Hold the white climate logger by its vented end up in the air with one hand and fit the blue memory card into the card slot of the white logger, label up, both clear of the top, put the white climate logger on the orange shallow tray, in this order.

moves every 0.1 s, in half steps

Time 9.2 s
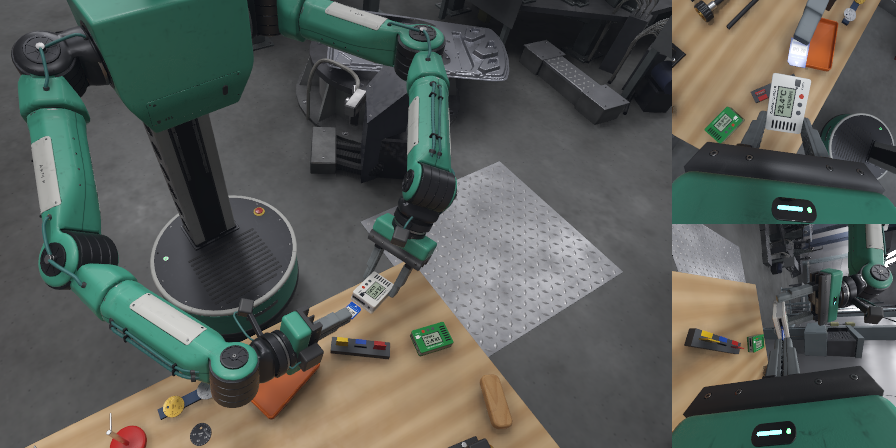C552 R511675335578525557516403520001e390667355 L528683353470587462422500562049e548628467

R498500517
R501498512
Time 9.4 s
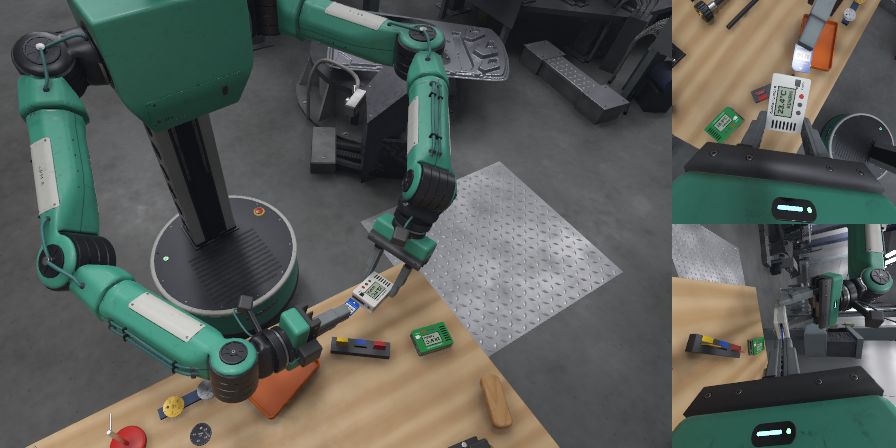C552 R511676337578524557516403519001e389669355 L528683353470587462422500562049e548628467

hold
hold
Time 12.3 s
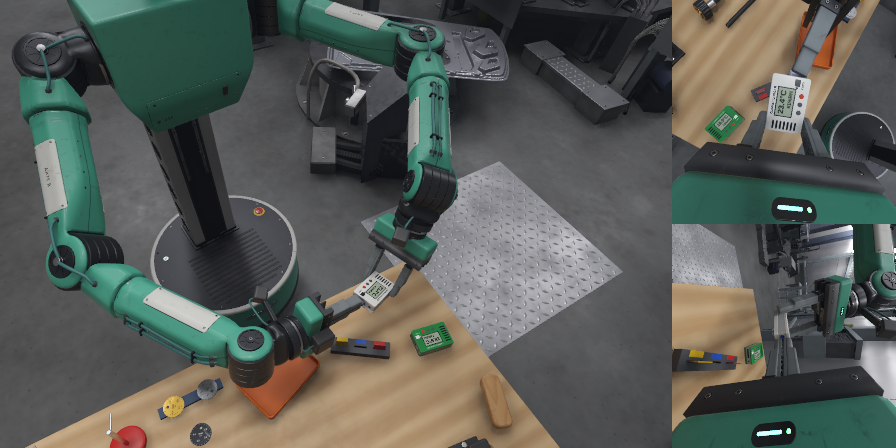C552 R516678343579522557514403519001e391671357 L528683353470588463422500563049e548628467

R510502520
R497498502500500500500 L498498501500500500500
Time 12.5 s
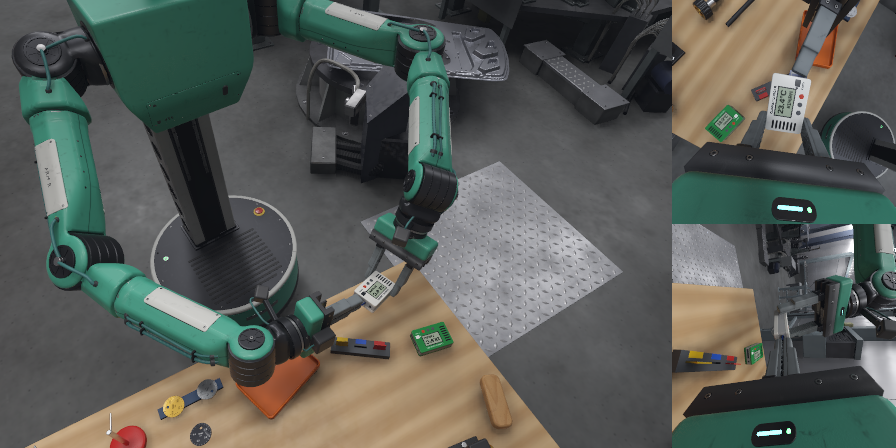C552 R517679343579523557514403519001e391671357 L529684354470588463422500563049e549628467

R496496501
hold
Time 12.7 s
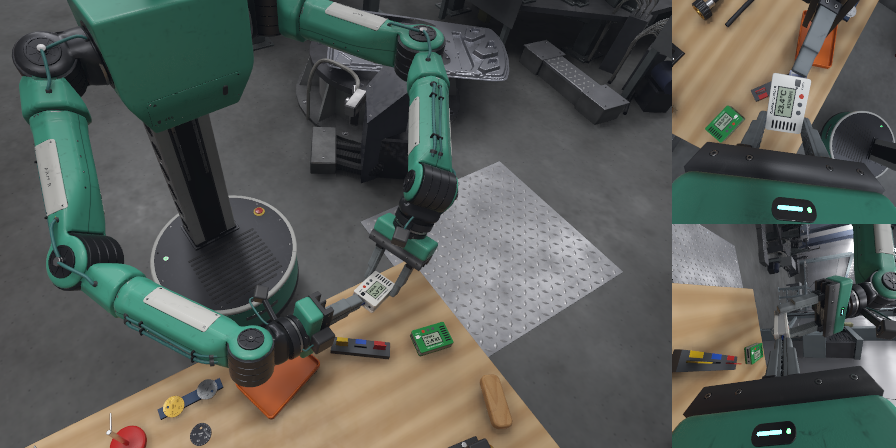C552 R516679343579523557514403519001e391671357 L528683353470588463423500563049e548628467

hold
hold
hold
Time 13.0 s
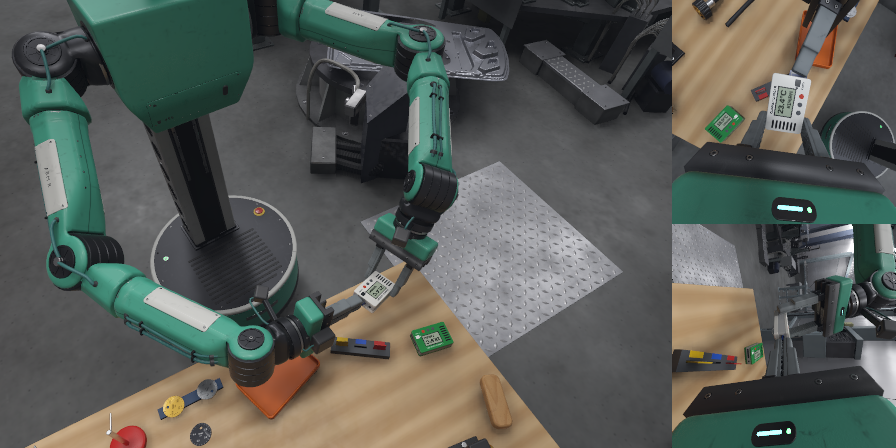C552 R516678343579523557514403519001e391671357 L528683353470588463423500563049e548628467

hold
R497496502
R496496501
hold
L500498503
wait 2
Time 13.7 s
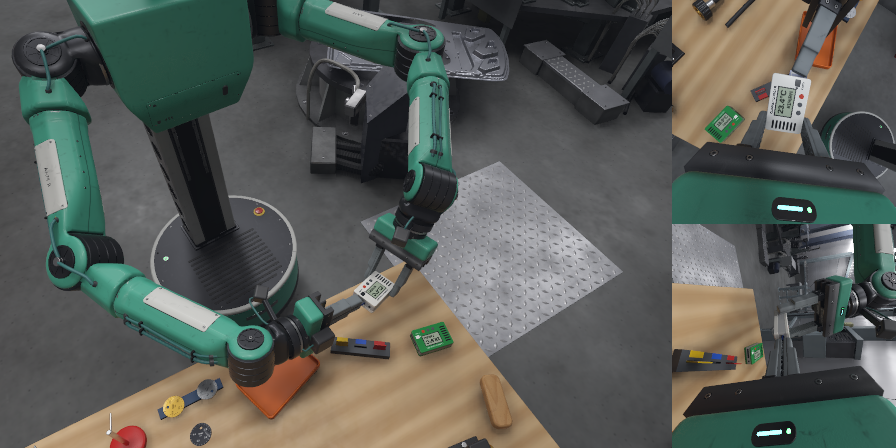C552 R516678343579523557514403519001e391671357 L528683353469588463423500563049e548628467

R496496501500498500517
hold
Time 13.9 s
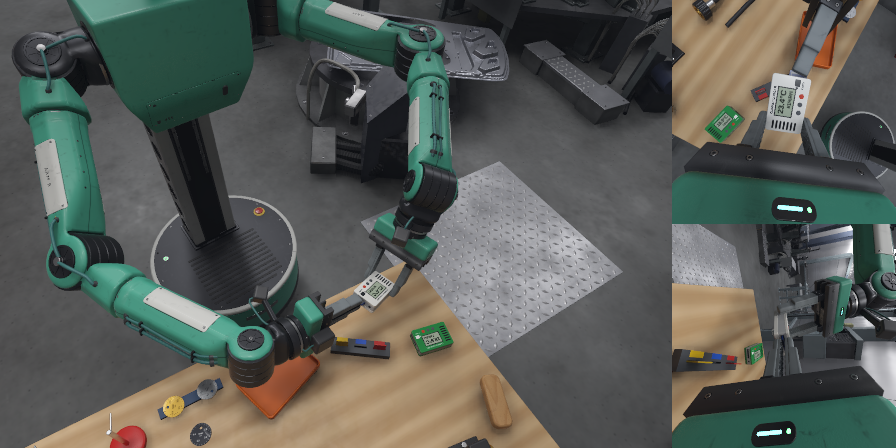C552 R516678343579523557514403519015e391671357 L529683353470588463422500563049e548628467

R498498501500500500500
hold
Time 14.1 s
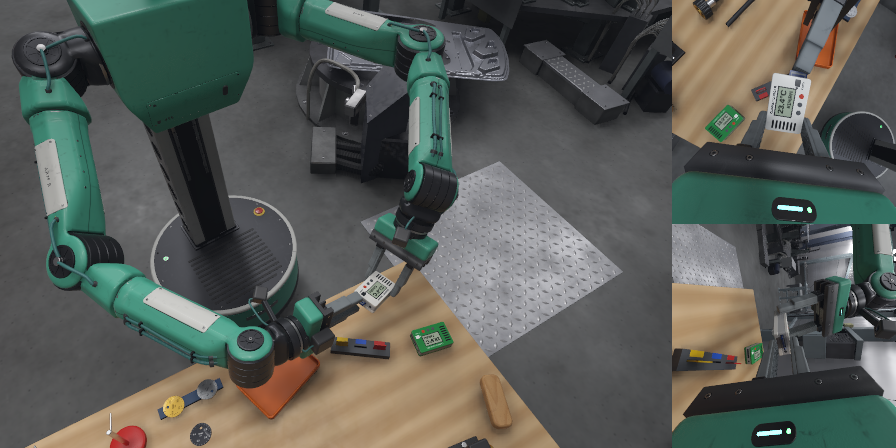C552 R516678343579523557514403519018e391671357 L529684353470588463422500563049e549628467

R497498500
R491494495
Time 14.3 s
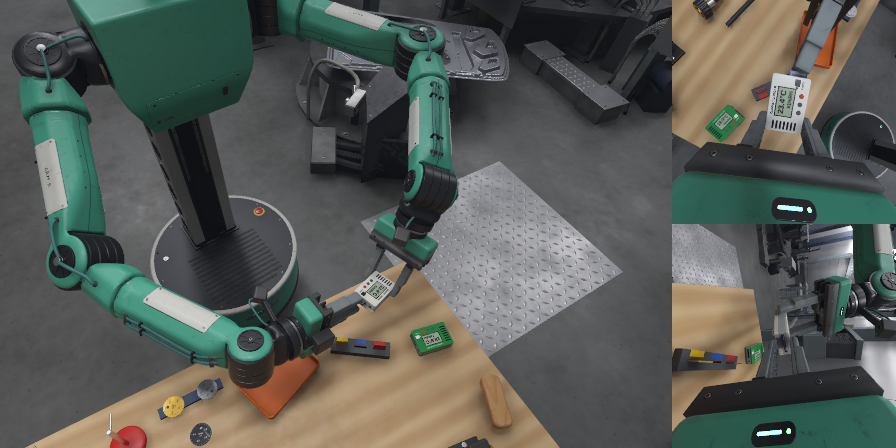C552 R516678343579523557514403519018e391671357 L529683354470588463422500563049e548628467

R479490486
R463484478
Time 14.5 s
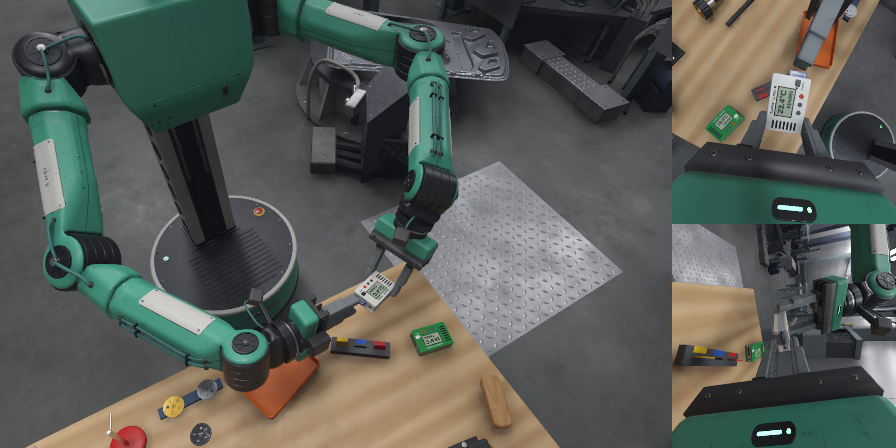C552 R514678341579523557514403519018e390671357 L529684353470588463422500563049e548628467

R440478478 L492498499
R419472487 L481502492502500499500
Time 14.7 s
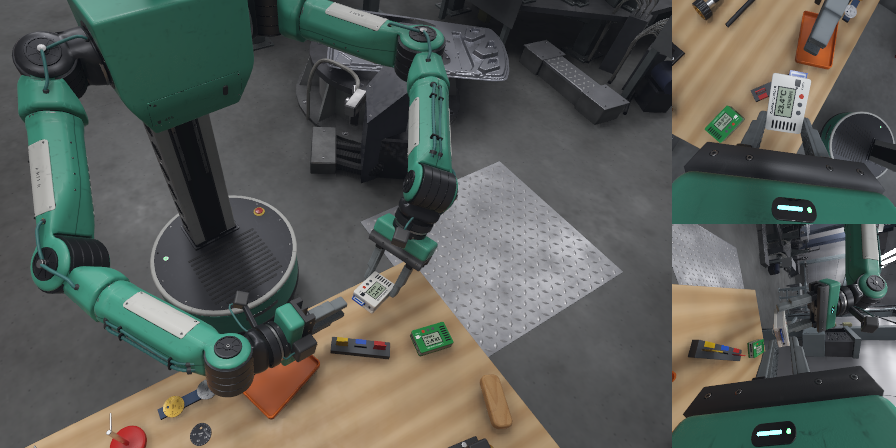C552 R507675338579523557514403519018e385671355 L528684353470588463422500563049e548628467

R399466495e408500483 L462508481505500496500
R387462502e395498486 L443512469507500492500
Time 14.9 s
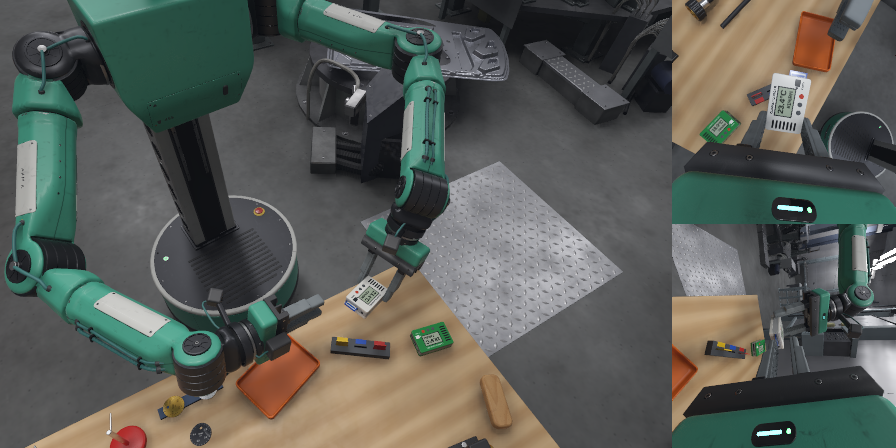C552 R496671338579523557515403519018e375671353 L523685350471589465422500563049e547628464

R381460504e391496491 L427516458508500491500
R381462507e394494497 L417520453508502491500
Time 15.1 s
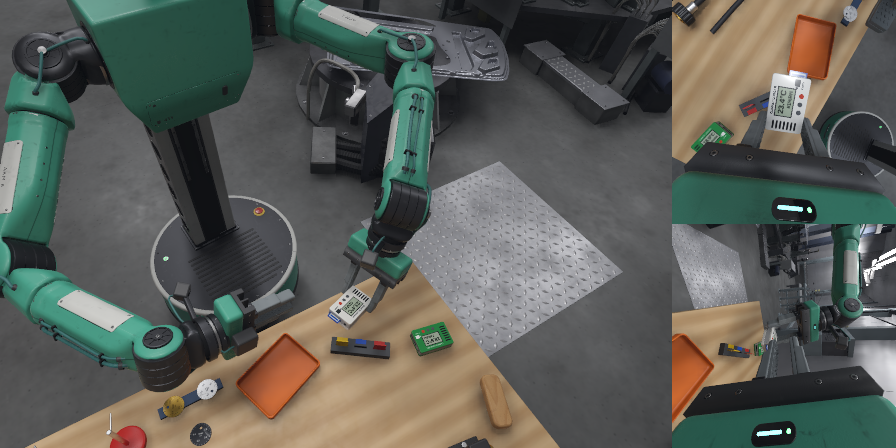C552 R483668338579523557515403519018e362671352 L515687345474591468423500563049e542627457

R384462507e398490503 L415524450508502491500
R387464508e402488508 L415522450509500493500
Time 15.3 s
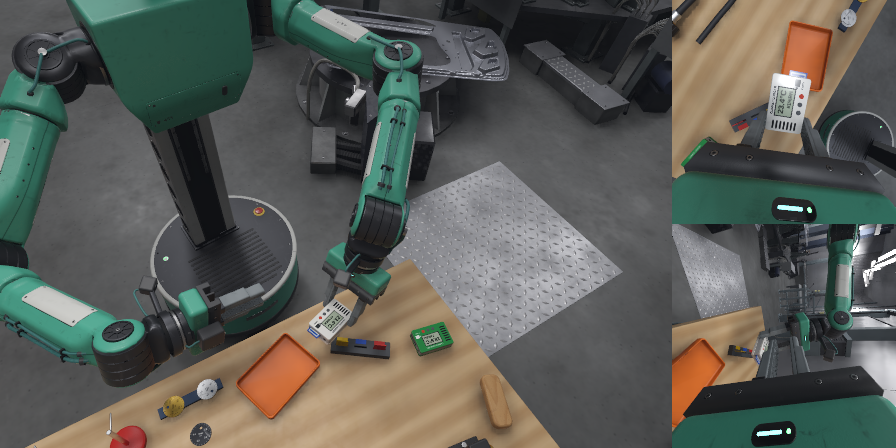C552 R471664339579523557515403519018e350670352 L506690339476593472423500564049e535627449

R405466508e421486509 L415522453511500491500
R437476507 L419526455510502490500
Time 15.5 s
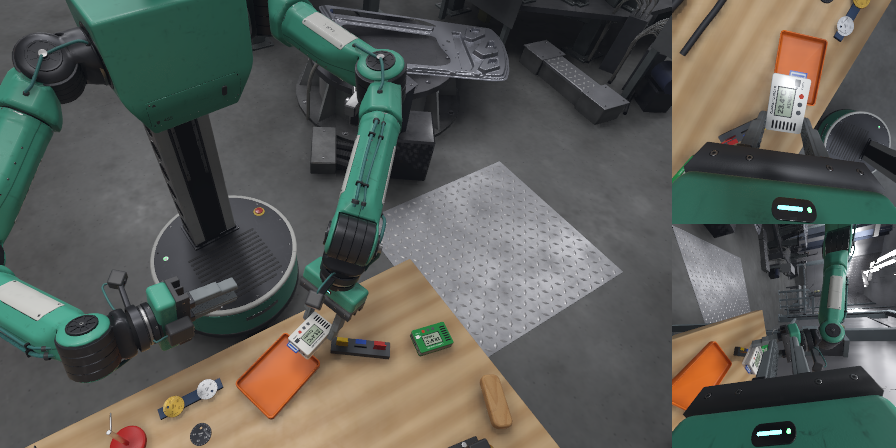C552 R461661339579523557514403519018e340668353 L497693334479595476423499564049e526628441

R467486506 L428530460507500492500
R488496504 L447538471503500495500
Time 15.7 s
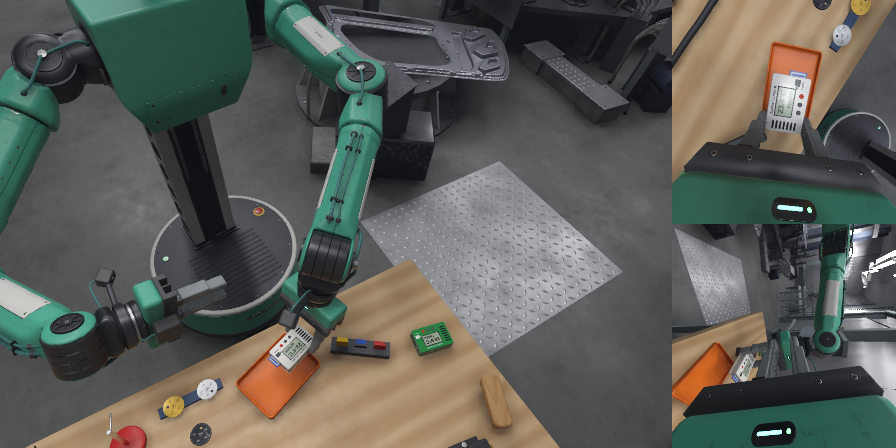C552 R459660339579523557514403519018e337667354 L490697330482596479423500564049e517630434

L464542480502500496500
L476542489503500498500
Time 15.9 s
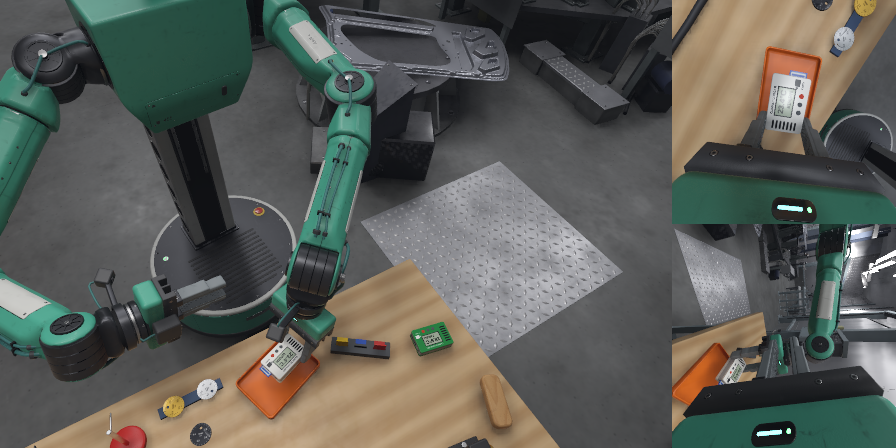C552 R459660339579523557514403518018e337667354 L487701327483596480423500564049e512633431

L482536494
L490524497
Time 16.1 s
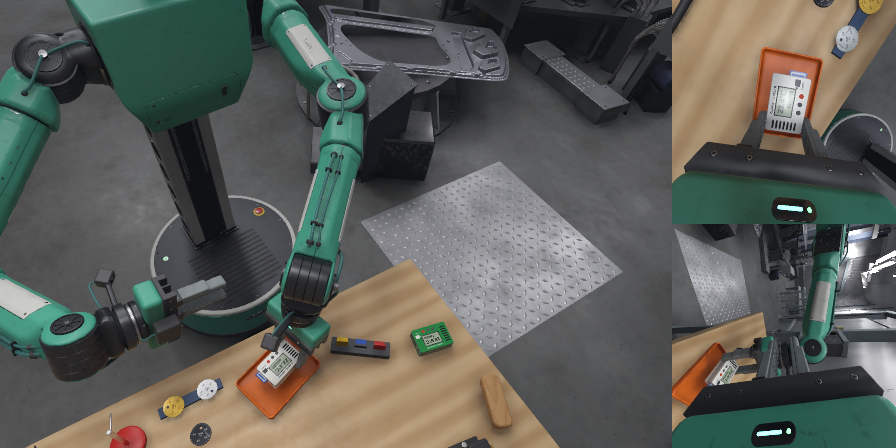C552 R459660339579523557514403518018e337667354 L485705326483597481423499564049e508636429

L496512501499500498500
hold
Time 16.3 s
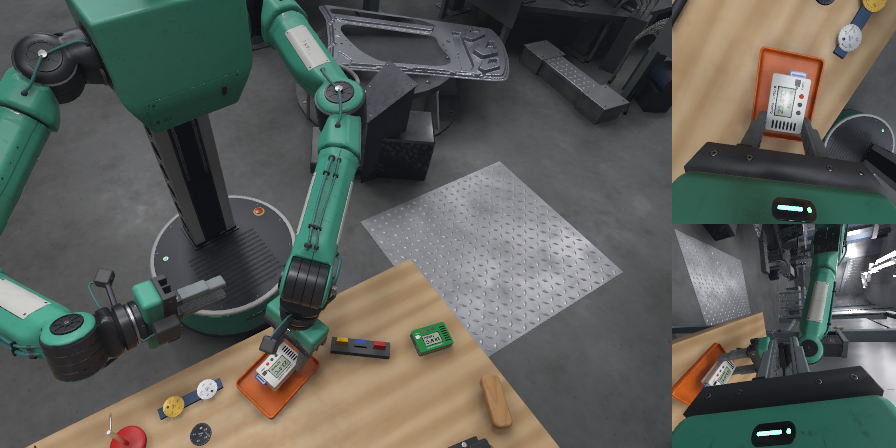C552 R459660339579523557514403518018e337667354 L484707326484597481423500564049e507637428

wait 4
L501496504
hold
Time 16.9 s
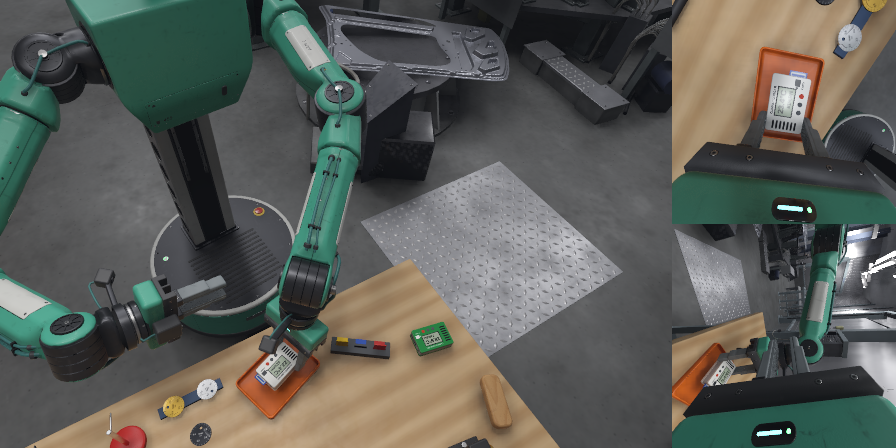C552 R459660339579523557514403518018e337667354 L485707326484597481423500564049e507637428

L501496504
L501496504
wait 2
L500498503
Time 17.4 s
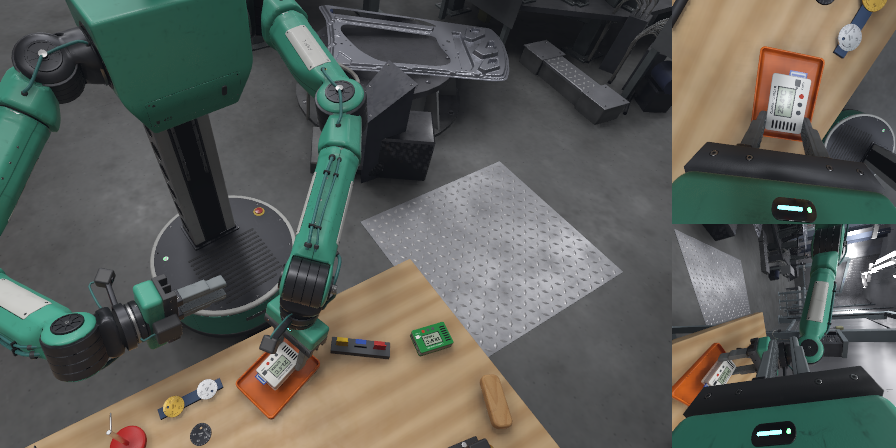C552 R459660339579523557514403518018e337667354 L485706326484597481423500564049e507637428

L500500503
L500504503
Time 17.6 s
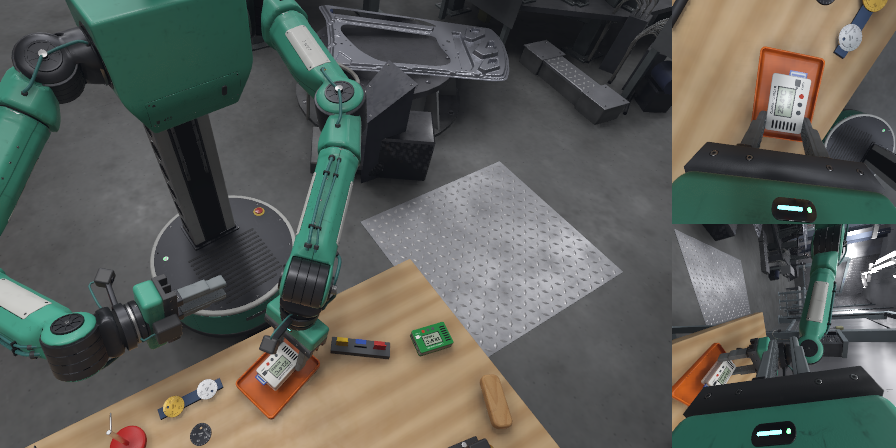C552 R459660339579523557514403518018e337667354 L485707326484597481423500564049e507637428

L501506502502500499500
L500508500e475506491
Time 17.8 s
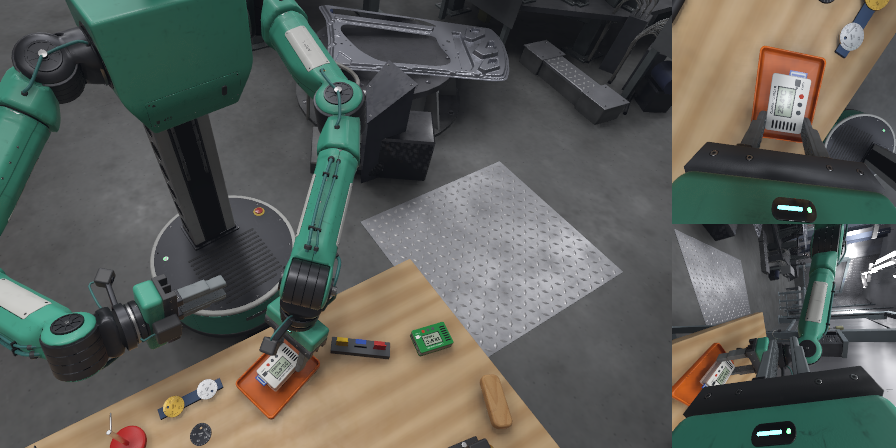C552 R459660339579523557514403518018e337667354 L485708326484597481423500564049e506638428

L498508501e480506490
L500508503e486508495
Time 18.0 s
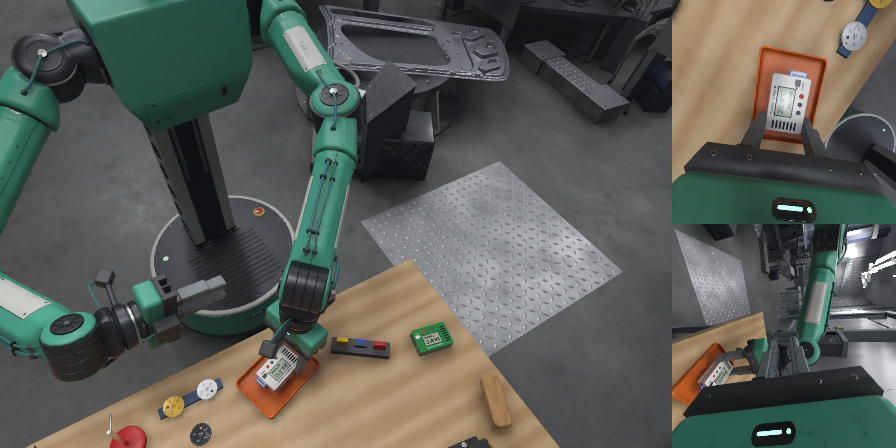C552 R459660339579523557514403518018e337667354 L484709326484597482423500564049e504638427

L501508504
R502496503 L501506504
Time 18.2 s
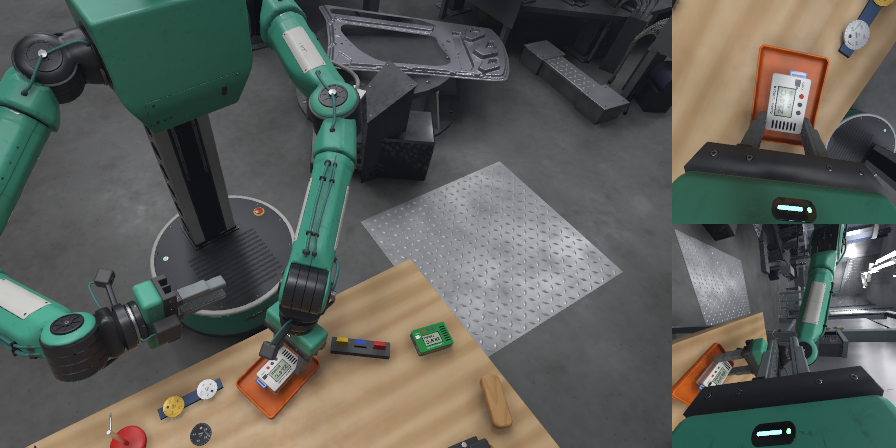C552 R459660339579523557514403518018e337667354 L485710326484597481423500564049e504638427

L501508504
L501508504
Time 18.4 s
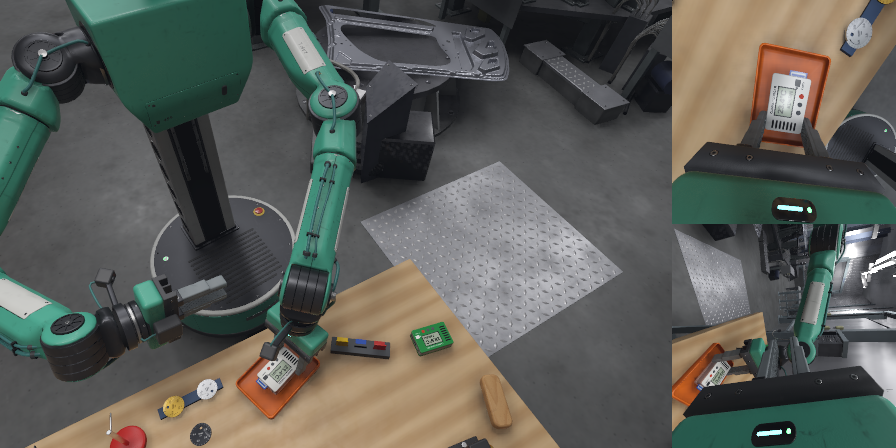C552 R459660339579523557514403518018e337667354 L485711326484597481423500564049e504639427

L498508504
L498508504
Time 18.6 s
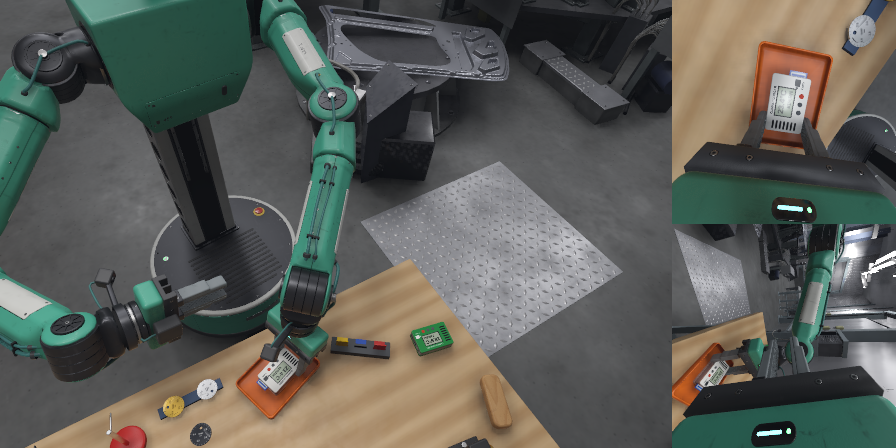C552 R459660339579523557514403518018e337667354 L485712326484597482423500564049e504640427

L501506504
L502496506
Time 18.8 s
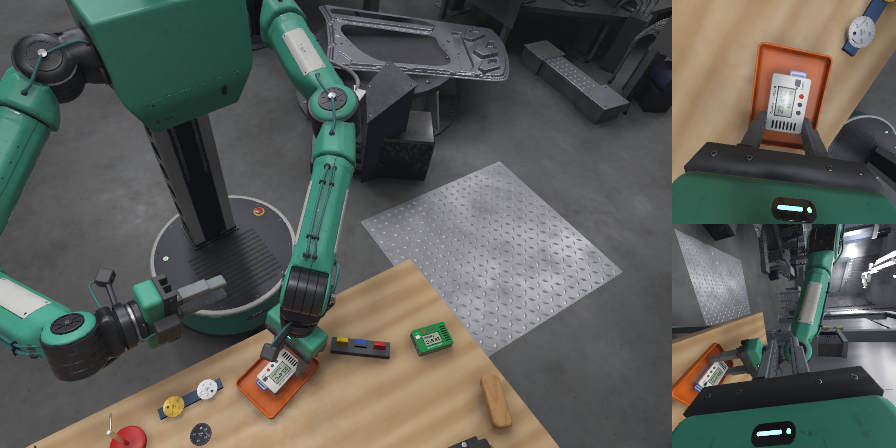C552 R459660339579523557514403519018e337667354 L484713325484597480423500564049e504640427

hold
hold
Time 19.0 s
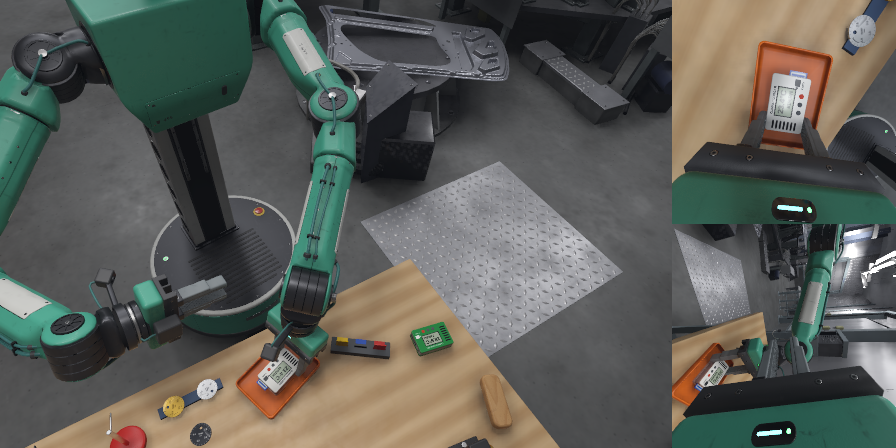C552 R459660339579523557514403518018e337667354 L485712326484597481423500564049e504640427

hold
hold
hold
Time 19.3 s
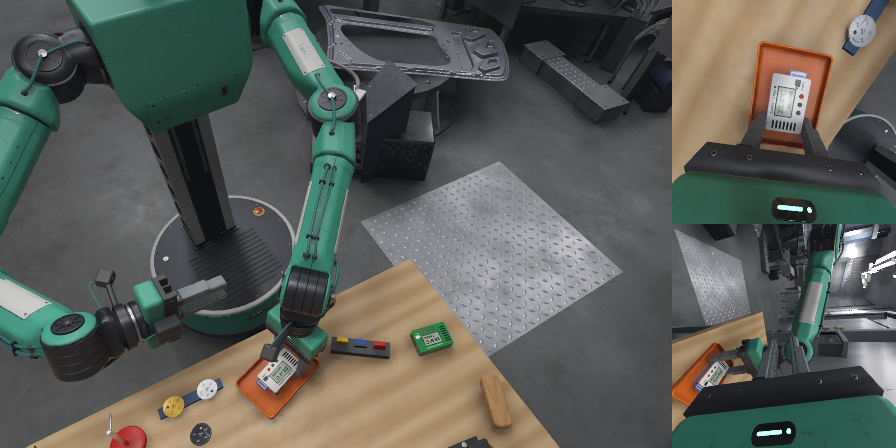C552 R459660339579523557514403518018e337667354 L485712326484597481423500564049e504640427

L500498503500500500510
L500498503500500500508
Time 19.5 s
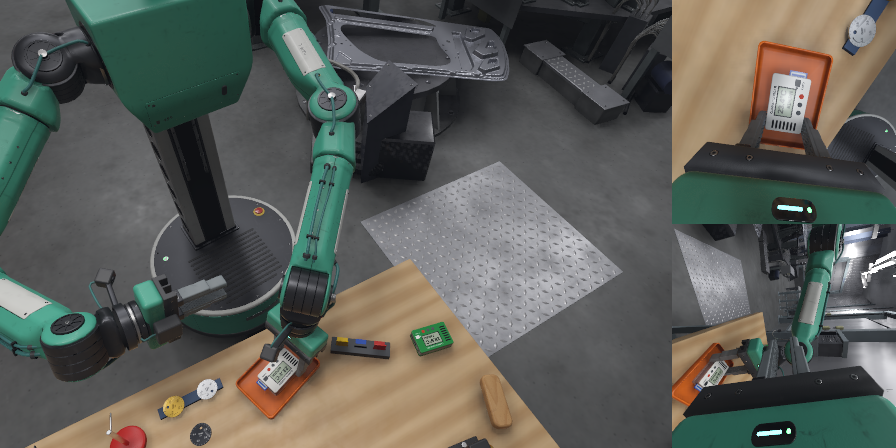C552 R459660339579523557514403518018e337667354 L485712326484597481423500564059e503640427

hold
hold
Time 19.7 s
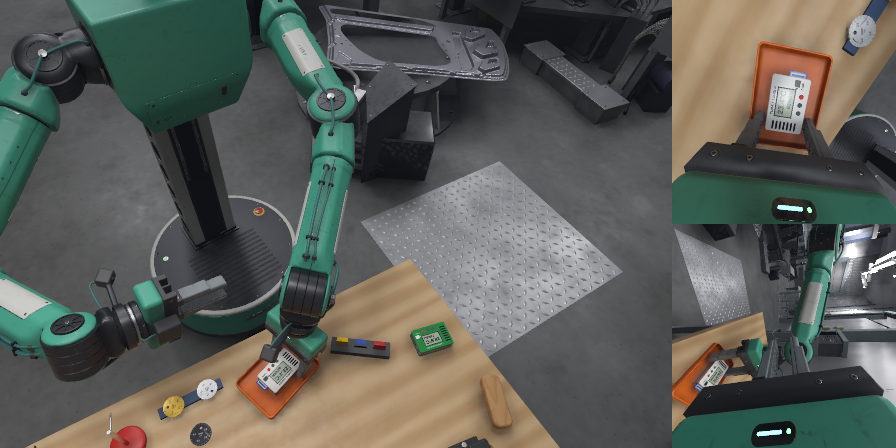C552 R459660339579523557514403518018e337667354 L485712325484597482423500564057e503640427

L501494504
L501486504
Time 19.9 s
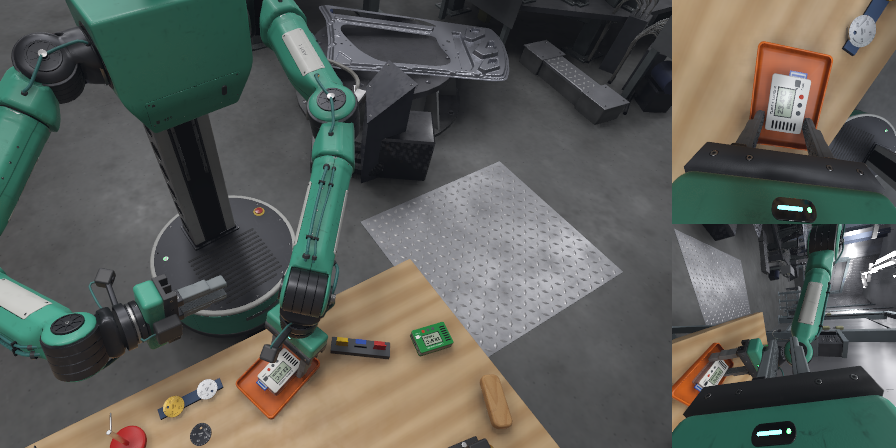C552 R459660339579523557514403518018e337667354 L485712326484597482423500564057e503640427

L501474507
L500458513
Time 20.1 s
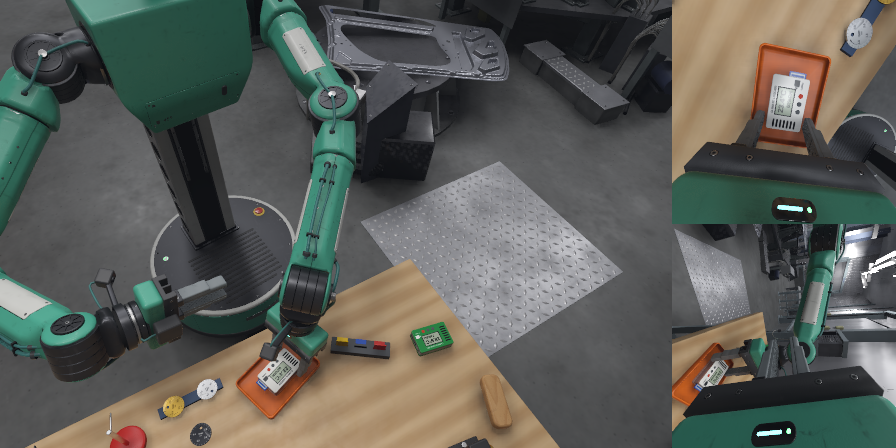C552 R459660339579523557514403518018e337667354 L485710326484597482423500564057e504638427

L497442522
L497428538
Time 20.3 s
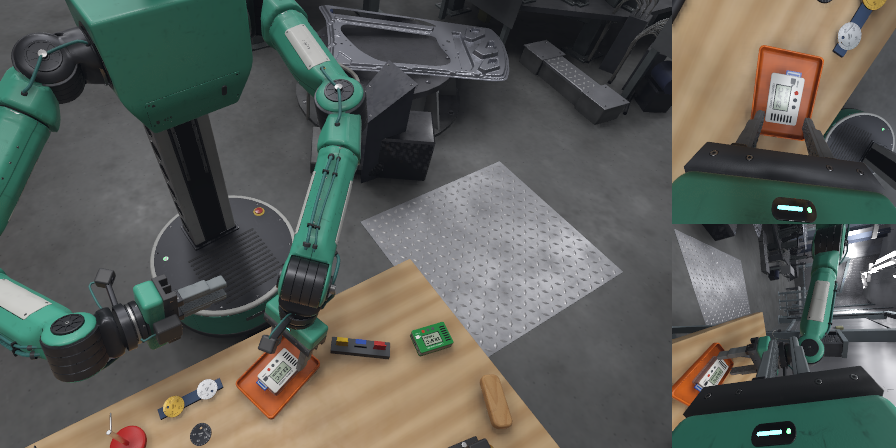C552 R459660339579523557514403518018e337667354 L484704327485597481423500564057e508635429

Re506500498 L495422552e553444529
L496418559e554438534
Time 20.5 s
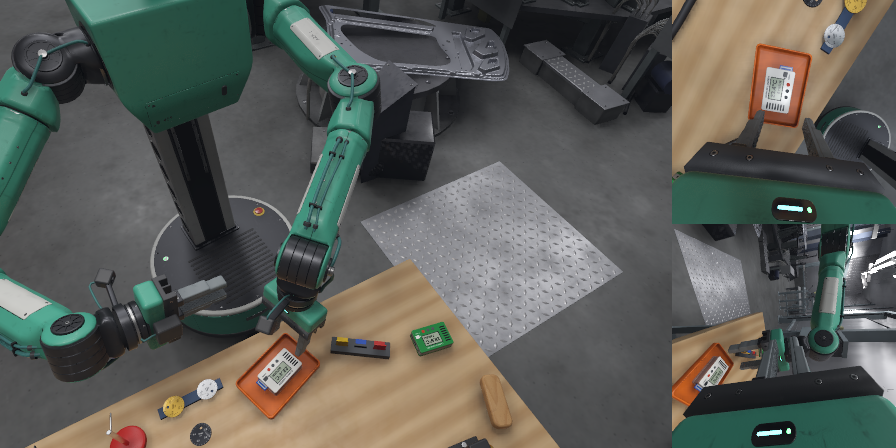C552 R459660339579523557514403518018e337667354 L484696332485597481423500564057e515628433

L495428555
L495450542
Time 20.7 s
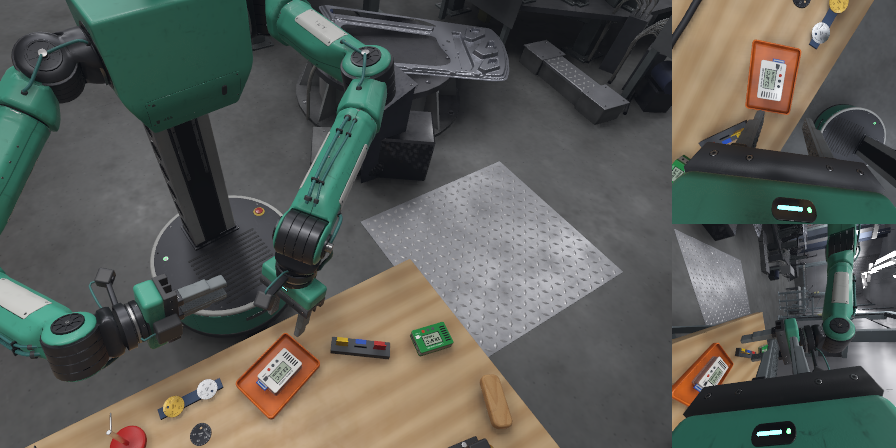C552 R459660339579523557514403519018e337667354 L483688338485597481423501564057e520622437

L496472524
L499486511
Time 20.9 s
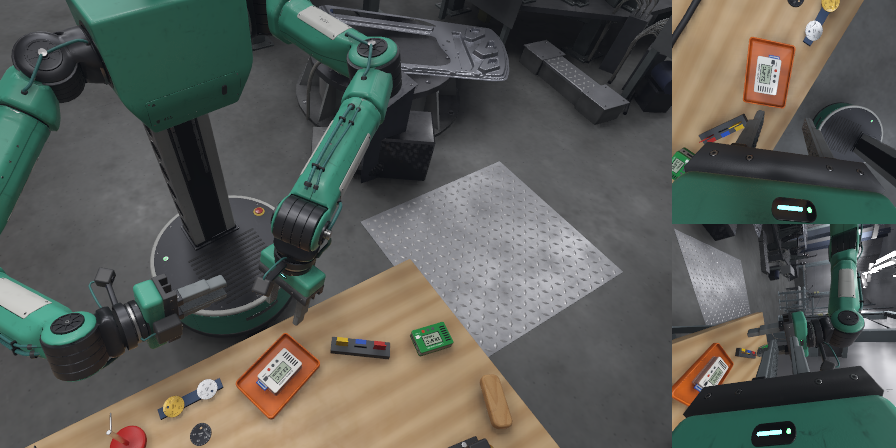C552 R459660339579523557514403518018e337667354 L483685340485597481423500564057e522620438

hold
hold
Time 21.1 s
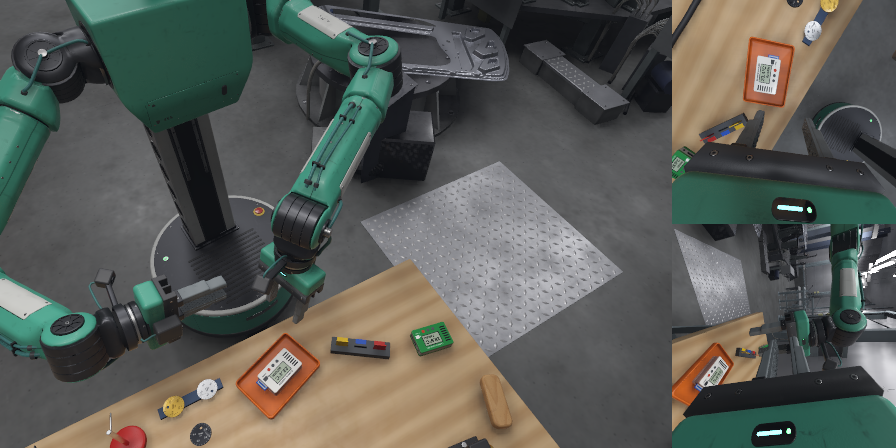C552 R459660339579523557514403518018e337667354 L483685341484597481423500564057e523620439

L500498503
hold
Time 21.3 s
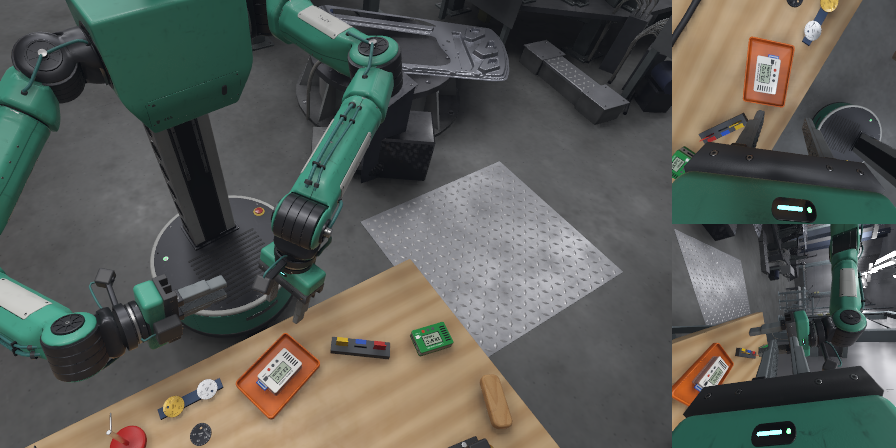C552 R459660339579523557514403518018e337667354 L483685341484597481423500564057e523620438

hold
hold
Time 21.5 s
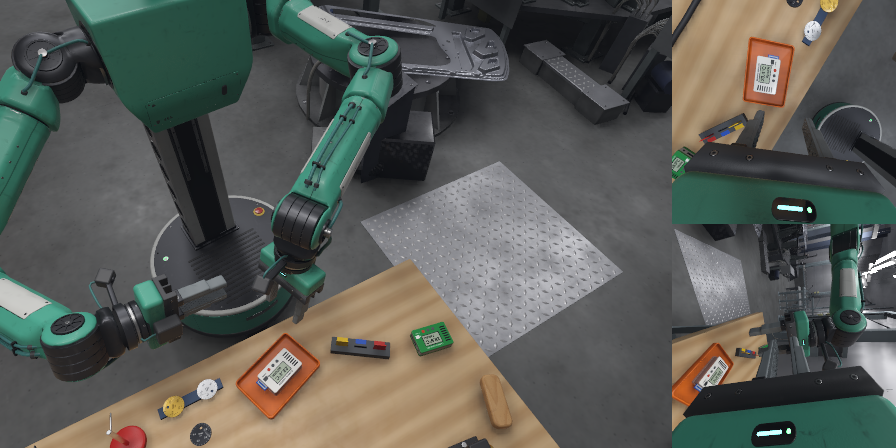C552 R459660339579523557514403518018e337667354 L483685341484597481423500564057e523620438

hold
hold
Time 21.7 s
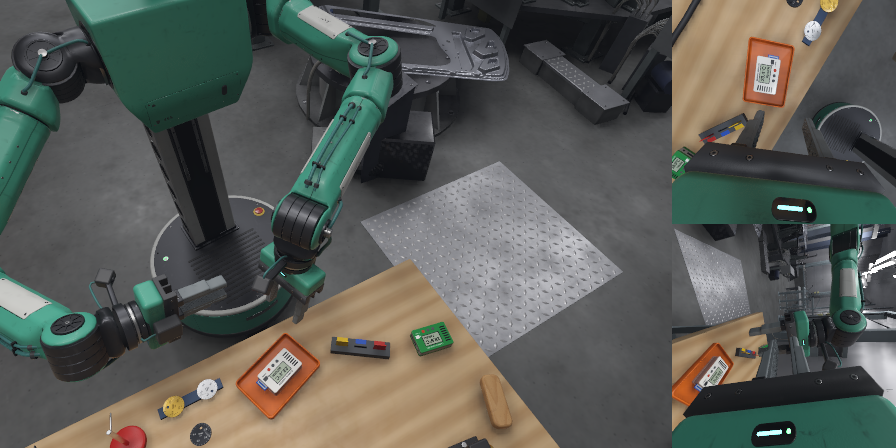C552 R459660339579523557514403518018e337667354 L483685341484597481423500564057e523620438

done
